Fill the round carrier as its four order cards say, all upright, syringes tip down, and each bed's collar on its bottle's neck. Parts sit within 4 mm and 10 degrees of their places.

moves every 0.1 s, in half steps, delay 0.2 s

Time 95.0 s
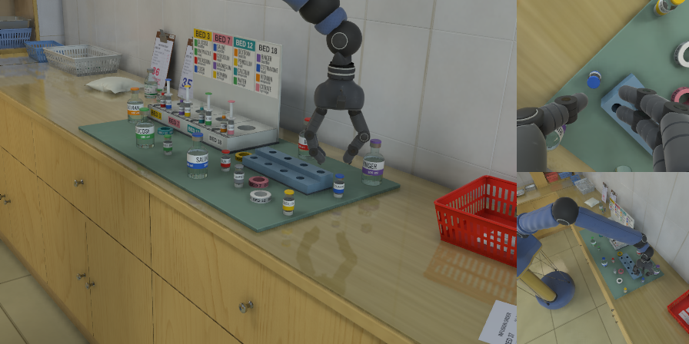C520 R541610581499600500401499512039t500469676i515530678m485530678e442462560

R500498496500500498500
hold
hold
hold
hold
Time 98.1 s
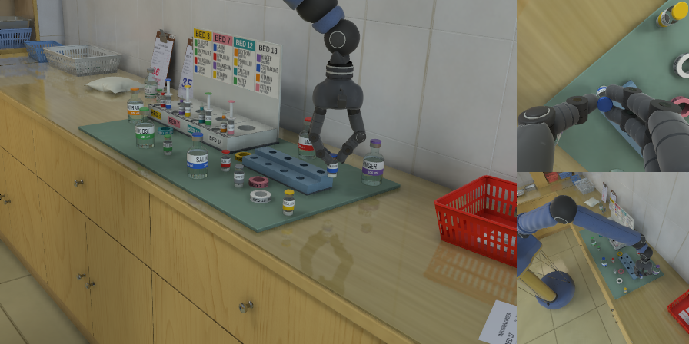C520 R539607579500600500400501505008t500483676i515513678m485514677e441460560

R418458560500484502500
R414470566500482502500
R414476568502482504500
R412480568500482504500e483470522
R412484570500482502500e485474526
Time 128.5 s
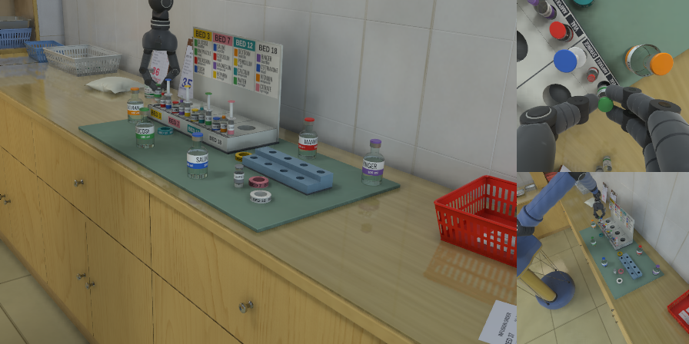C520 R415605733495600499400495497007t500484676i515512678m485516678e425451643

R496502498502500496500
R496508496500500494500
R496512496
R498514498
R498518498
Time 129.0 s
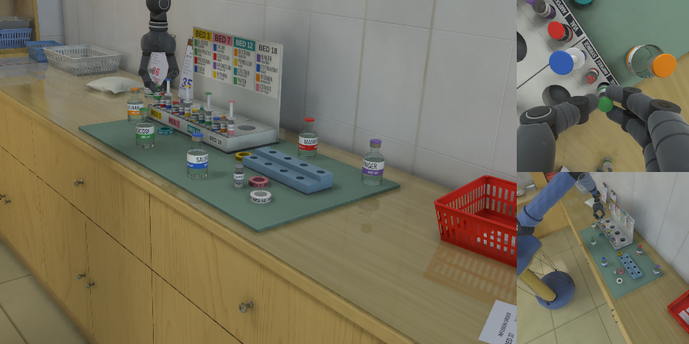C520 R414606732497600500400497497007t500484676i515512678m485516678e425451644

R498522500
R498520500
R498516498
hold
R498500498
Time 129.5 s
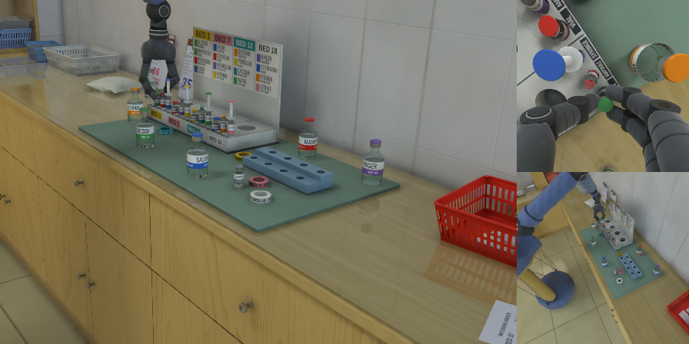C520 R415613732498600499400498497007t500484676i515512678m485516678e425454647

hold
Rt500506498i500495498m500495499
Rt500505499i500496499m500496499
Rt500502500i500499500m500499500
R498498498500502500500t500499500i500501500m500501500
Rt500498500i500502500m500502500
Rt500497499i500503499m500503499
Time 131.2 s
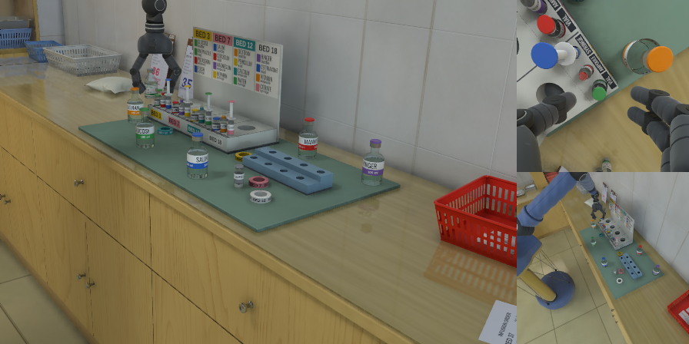C520 R411606734499600500400499499071t500453676i515546678m485546678e425453646

R461464465500508500500
R463476455498508500500
R467488451498508500500
R471498453498508500500
R481506463500506500500
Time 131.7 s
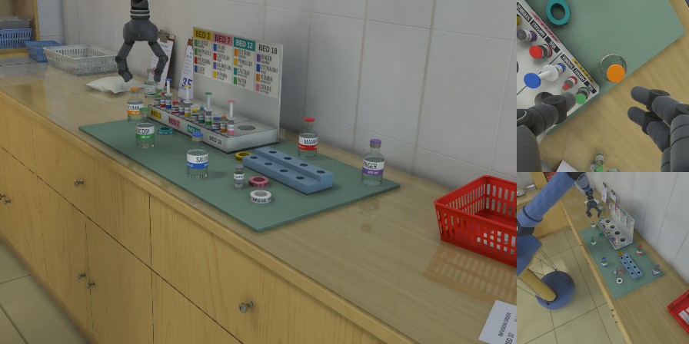C520 R403597727500600501400500506071t500453676i515546678m485546678e427448637

R487508474
R492504486
hold
hold
hold
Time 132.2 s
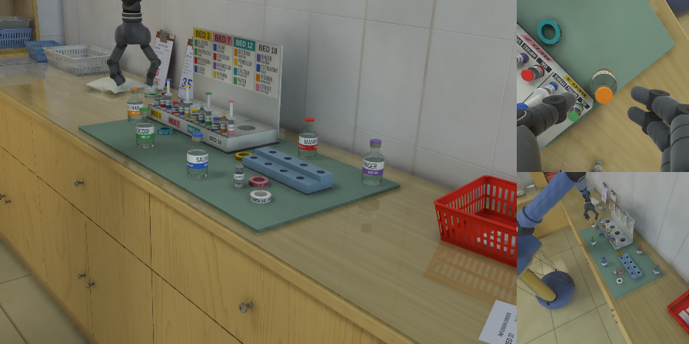C520 R398598718501600501401500510071t500453676i515546678m485546678e429449633

R498516498t500505500i500495500m500495500
R498538498
R500556500t500505500i500495500m500495500
R500564500t500505500i500495500m500495500
R498556498t500505500i500495500m500495500
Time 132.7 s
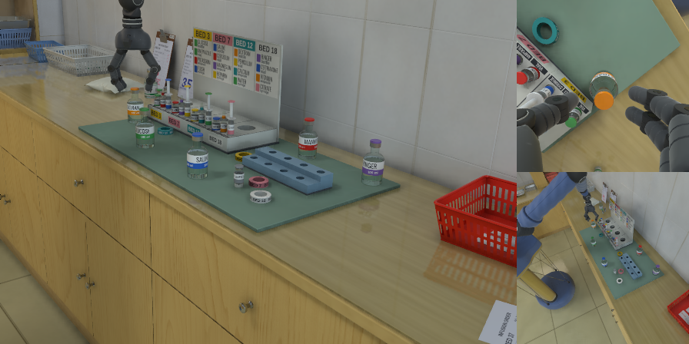C520 R398604718500600500401500510063t500457677i515543678m485542678e429451635

R498540498t500505500i500495500m500495500
R496522498t500505500i500495500m500495500
R498510498t500505500i500495500m500495500
R498502498t500505500i500495500m500495500
Rt500505500i500495500m500495500
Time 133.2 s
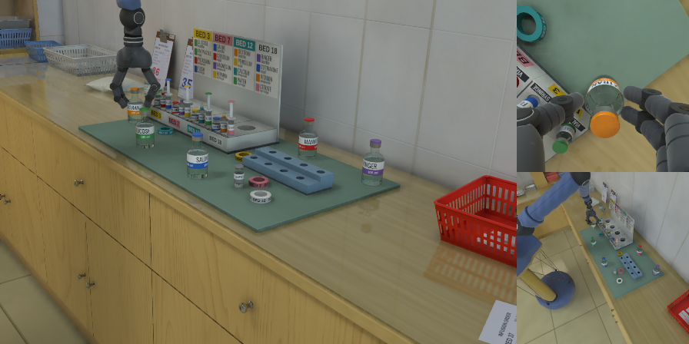C520 R399617718500600500400500510049t500464677i515536678m485535678e431458642

Rt500501500i500499500m500499500
Rt500505499i500496499m500497499
R498498498t500510497i500492498m500493498
R498496498500502500500t500515495i500489497m500490497
R498484492t500514496
R502466486500504500500t500514496i500489497m500489497
R515438472500510500500
R531418459500514500500
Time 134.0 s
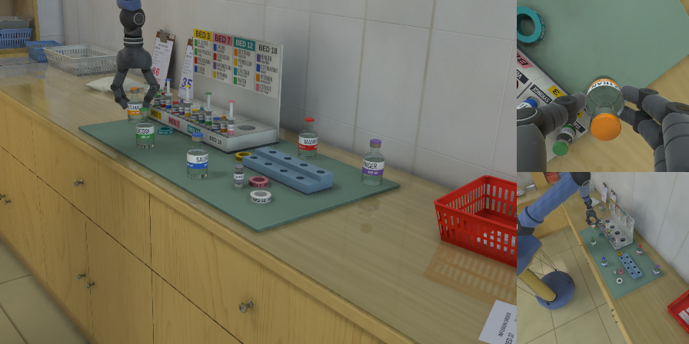C520 R399616718500600500401500511042t500468676i515532678m485532678e431458641

R549414455500516500500
R565420460498518500500
R577428470498522500500
R585434482498524500500
R594444497498524498500
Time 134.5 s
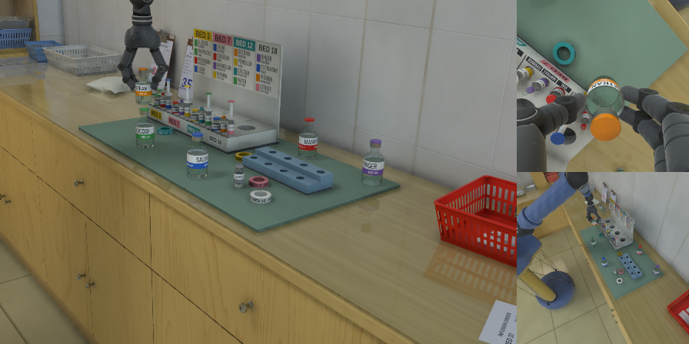C520 R409597708500600501403500523041t500468676i515532678m485532678e436452619

R600456511498524498500
R603476523498524498500
R603494527500524498500
R602514511500524498500
R598528491500524498500
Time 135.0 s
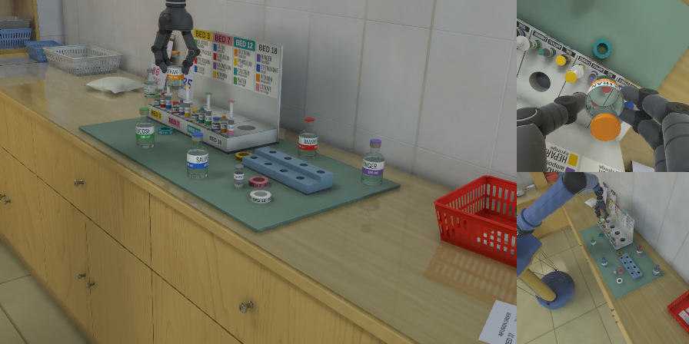C520 R435585709499600500411499545041t500468676i515532678m485532678e438452609

R591540469500522498500
R581546450500520496500
R568546444500518496500
R556540446500514498500
R535528459500510498500
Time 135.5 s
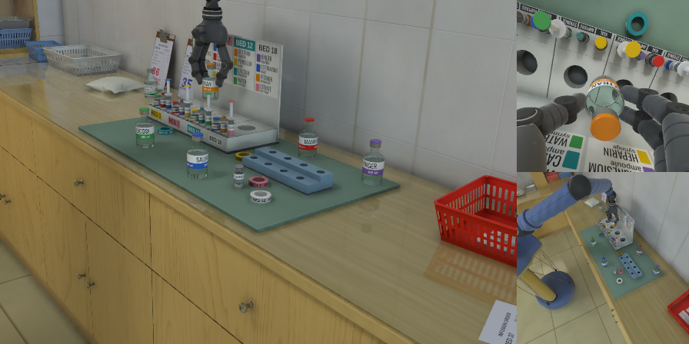C520 R459593707499600500421499561041t500468676i515532678m485532678e443461606

R517514474500506498500
R504502488
hold
hold
R500502498
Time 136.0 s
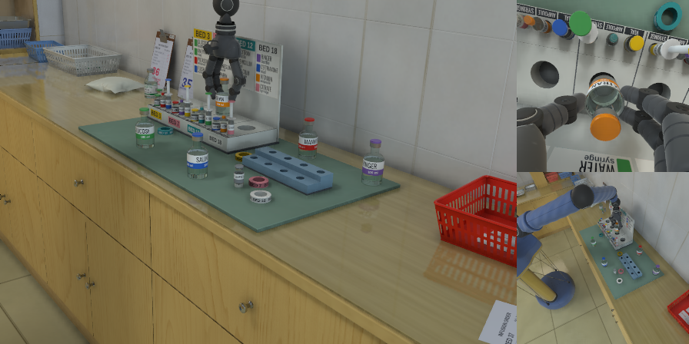C520 R470602696500600500427500569041t500468676i515532678m485532678e447468599

R500508496
R500512496
R498512498
R496514498
R496518498
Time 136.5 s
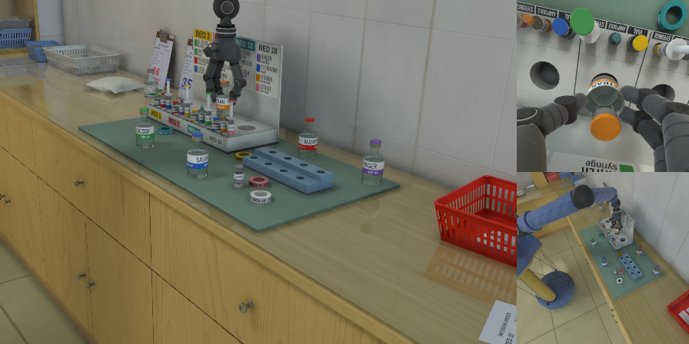C520 R471604696500600500427500569041t500468676i515532678m485532678e448469599

R498522498
R498524500
R498518498
R498510498
R496502498
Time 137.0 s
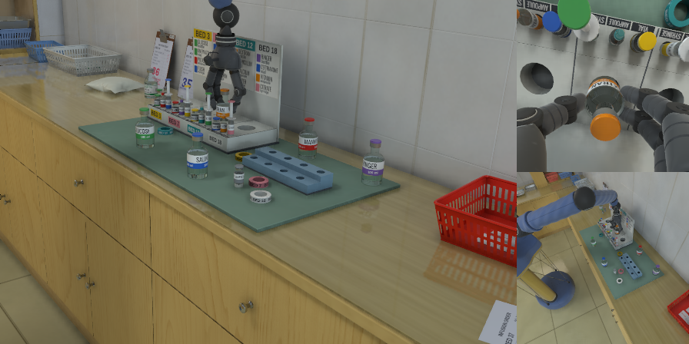C520 R471612696500600499427500569041t500468676i515532678m485532678e449472601

hold
hold
hold
R498498500500502500500t500510497i500492498m500492498
Rt500503499i500497499m500497499
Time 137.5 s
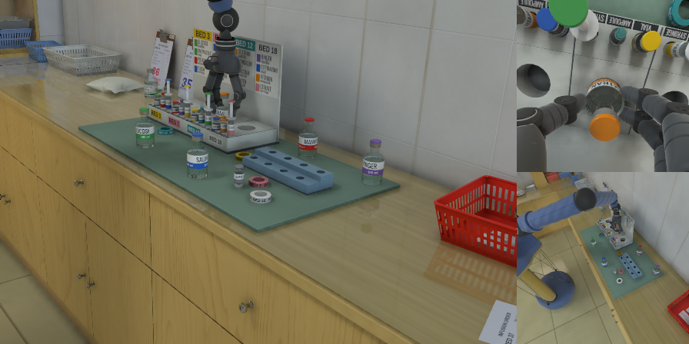C520 R471613696500600500427500569041t500468676i515532678m485531677e449473601

Rt500499500i500501500m500501500
Rt500498500i500502500m500502500
Rt500497500i500503500m500503500
R498496498t500496500i500504500m500504500
R496482498t500488500i500512500m500512500
R496466500500498500500t500489500m500511500
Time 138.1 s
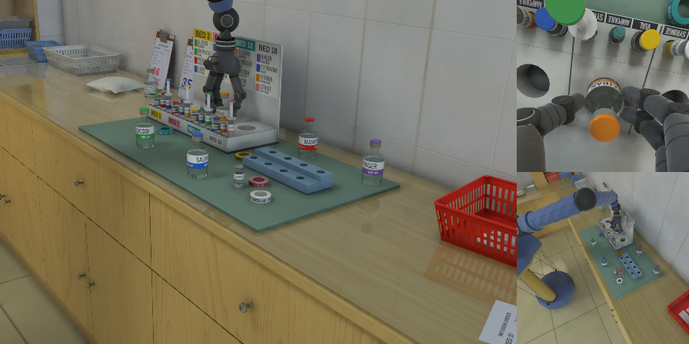C520 R471614696500600500428500569047t500465676i515534678m485534677e449473602

R498440498
R502420494t500496500
R513414482
R527418467
R545432449500500500500
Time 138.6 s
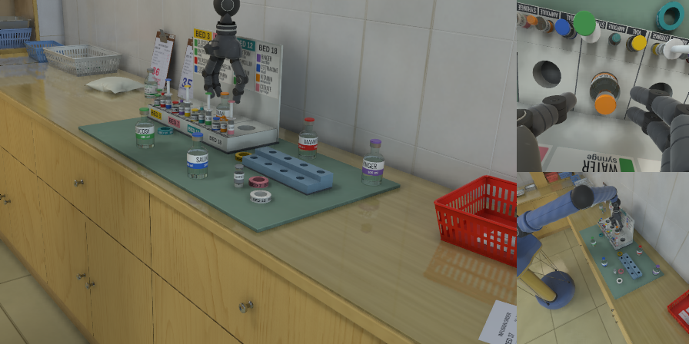C520 R471602696500600500427500569070t500453676i515546678m485545677e447468598

R562450436e495486456
R570468424e495490460
R574478422
R574488420498500498500
R574494420
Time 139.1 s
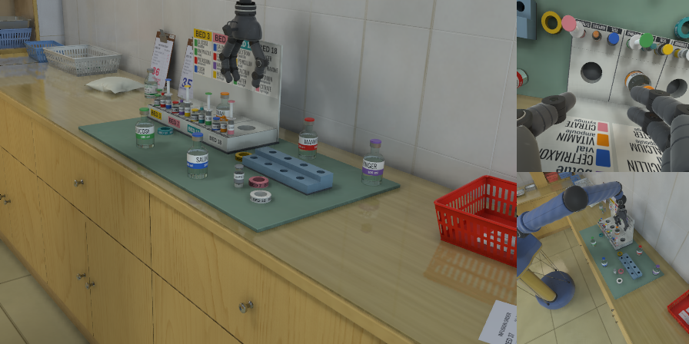C520 R485587682499600501427499569071t500452676i515546678m485545677e445462584

R574500420
R576504422
R576506422
R576506422
R574506422
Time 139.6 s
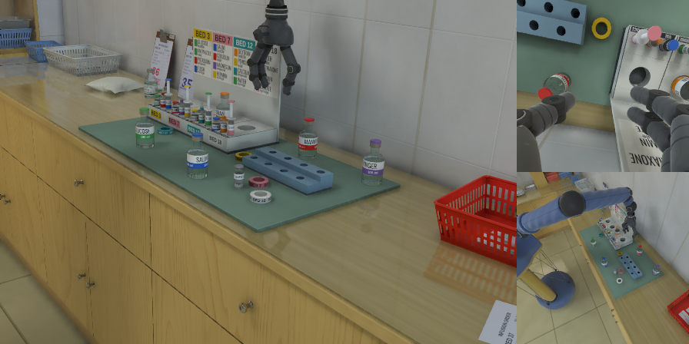C520 R508587658499600501427499569071t500452676i515546678m485545677e445462574

R574506422
R574506422
R576508422
R576508424
R576510424
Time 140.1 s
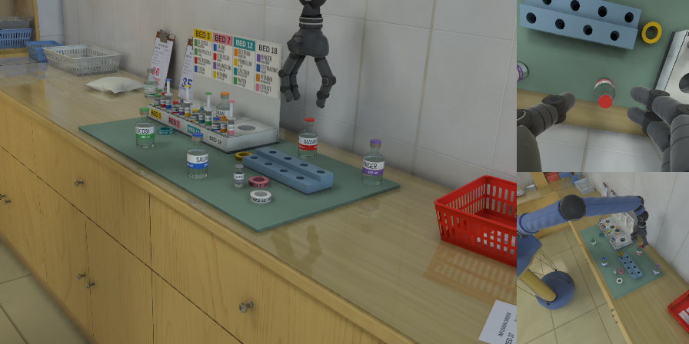C520 R529590637499600501427499569071t500452676i515546678m485545677e446465570

R576510426
R576512424
R574512424
R572514428
R562510440498500496500
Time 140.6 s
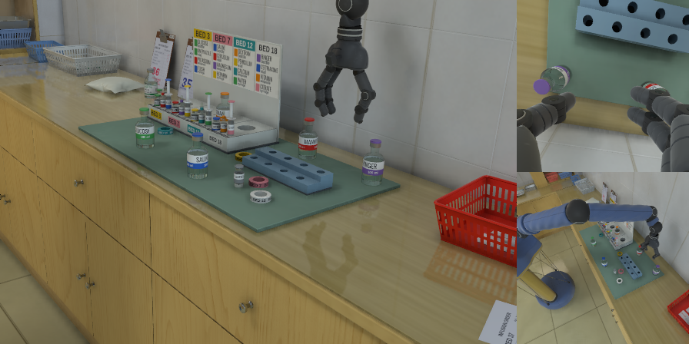C520 R551594617499600501427499569071t500452676i515546678m485545677e449473574

R549512449
R537508461
R525508471
R513504480
hold
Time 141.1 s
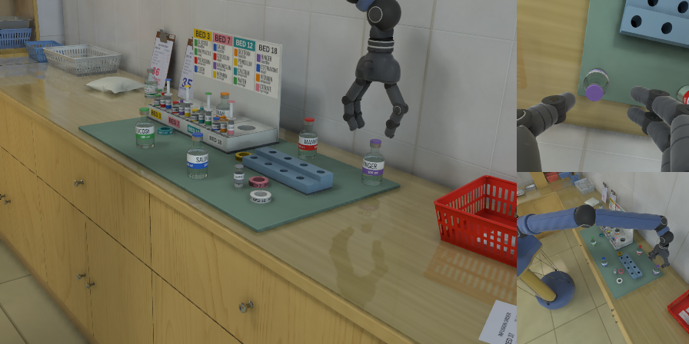C520 R566598603499600500427499569071t500452676i515546678m485545677e453485582

hold
R494496500
hold
hold
R494516498t500505500i500495500m500495500
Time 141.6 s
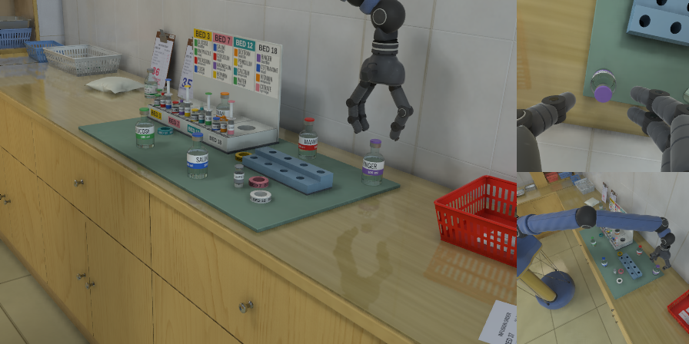C520 R569599601500600500428500569071t500452676i515546678m485545677e454487584

R494538496
R494558496500500500500t500505500i500495500
R494564496t500505500i500495500m500496500
R494556498t500505500i500495500m500496500
R494540498t500505500i500495500m500496500
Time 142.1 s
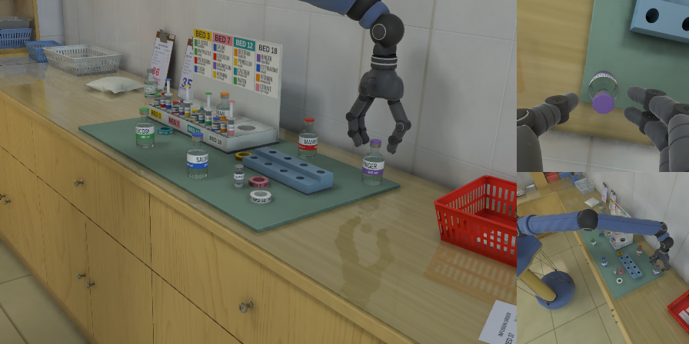C520 R569609601500600500428500569062t500457676i515541678m485541678e455492584

R494520498t500505500i500495500m500496500
R492510498t500505500i500495500m500496500
Rt500505500i500495500m500496500
Rt500505500i500495500m500496500
Rt500499500i500501500m500496500
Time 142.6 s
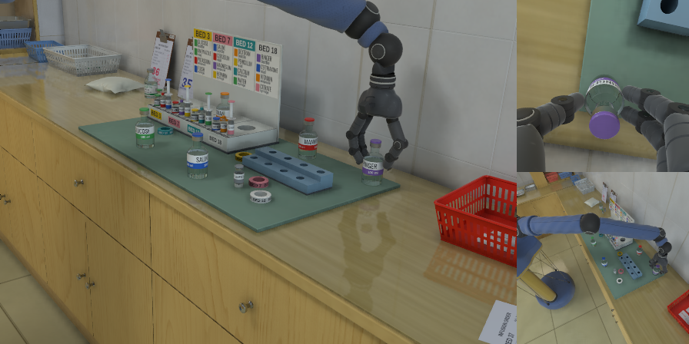C520 R569618601500600500428500569048t500465676i515534678m485535678e457499584

Ri500501500m500496501
Rm500496501
R490494498t500501500i500499500m500501500
R488484498t500506499i500495499m500497499
R486472502t500512497i500491498m500493498
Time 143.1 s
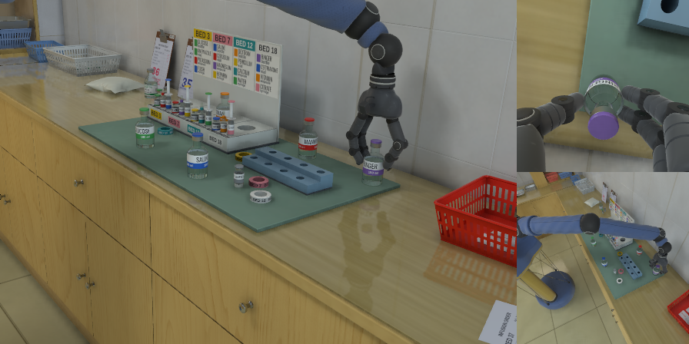C520 R569618601500600500428500569046t500464677i515534678m485531679e457499584

R478462505t500515496i500489497m500490497
R470460509t500513496
R466456511t500513496i500488497m500489497
R462460517t500513497e492464498
R455466521e488454502
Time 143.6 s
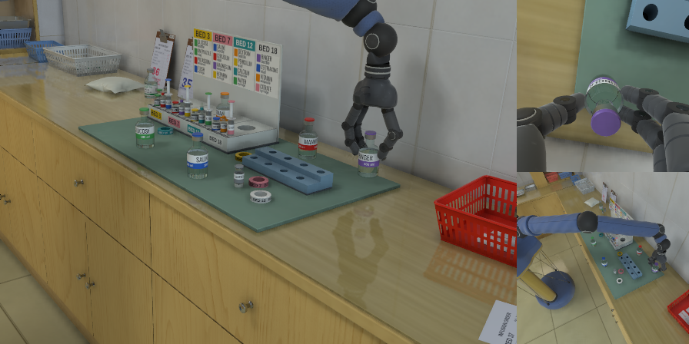C520 R565612603500600500427500569042t500467676i515532678m485530678e455493580

R451466521e488456500
R439464530e486458490
R427464540
R417466548
R414468554
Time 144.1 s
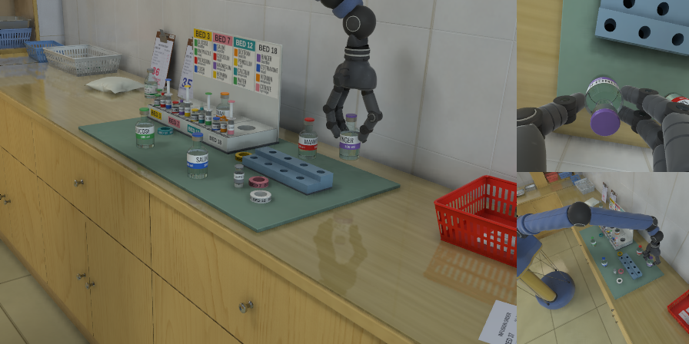C520 R552603610501600500427501569042t500467676i515532678m485530678e450476574

R412472558
R412478560
R414482564502500502500
R416486570
R418490574
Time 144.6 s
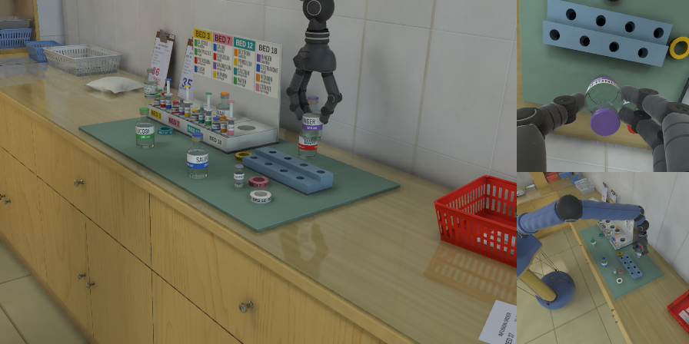C520 R529597626501600499427501569042t500467676i515532678m485530678e444463566

R420496576e507508522
R424500580e511514528
R428504580e515522530
R432506580e517528532
R436508578502500502500e519532537
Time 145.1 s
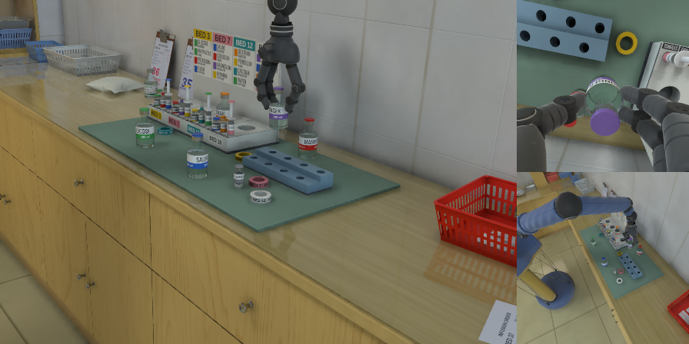C520 R508596647501600499427501569042t500467676i515532678m485530678e443461568

R442510574e519532539
R448512569e517532540
R454512559
R461512549
R471508533
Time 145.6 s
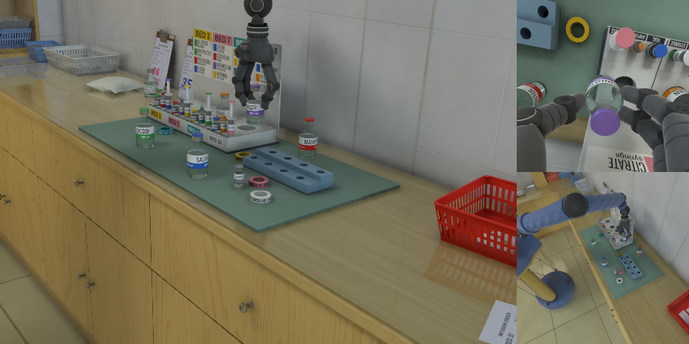C520 R493600668500600500427501569042t500467676i515532678m485530678e447466577

R483504518
R492498508
hold
hold
hold
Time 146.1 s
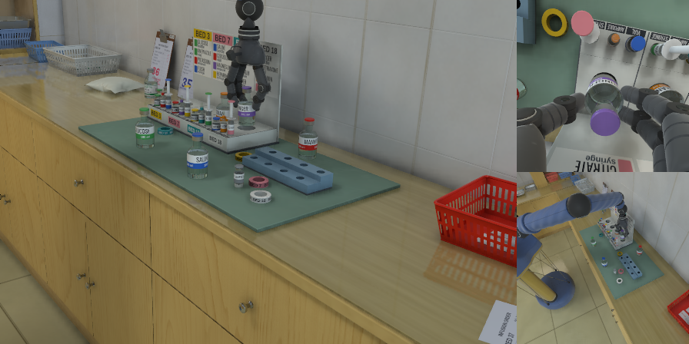C520 R488603675500600500427500569042t500467676i515532678m485530678e448470582

R500498500500500504500
R502502500498500506500
R500508500
R498510498
R496514496
R496518496
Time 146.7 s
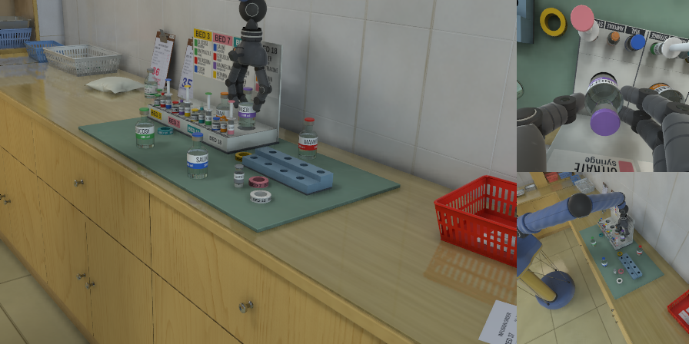C520 R489604675497600499427499569042t500467676i515532678m485530678e449471584

R498522498
R498524500
R498518500
R496510498
R496502498
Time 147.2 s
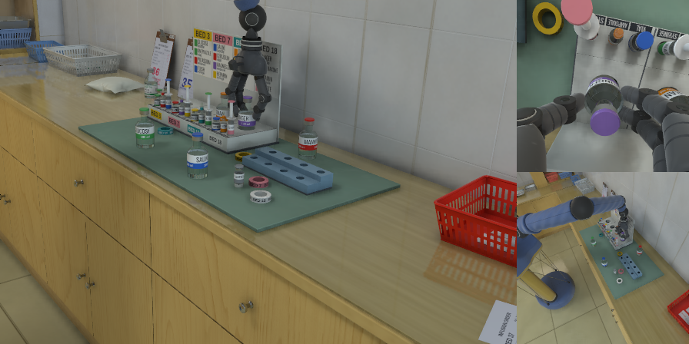C520 R489611675497600499427499569042t500467676i515532678m485530678e450475584

hold
hold
R498498498500502500500t500511497i500492498m500493498
Rt500504499i500497499m500498499
R498498498500502500500t500499500i500501500m500501500
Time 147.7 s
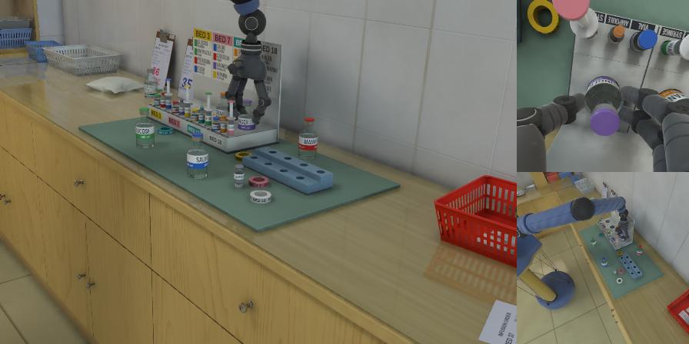C520 R489613675497600499427499569042t500467676i515532678m485530678e451476585

Rt500498500i500502500m500502500
Rt500497500i500503500m500503500
R496494498t500496500i500504500m500504500
R494484498500498500500t500488500i500512500m500513500
R492470494m500513500
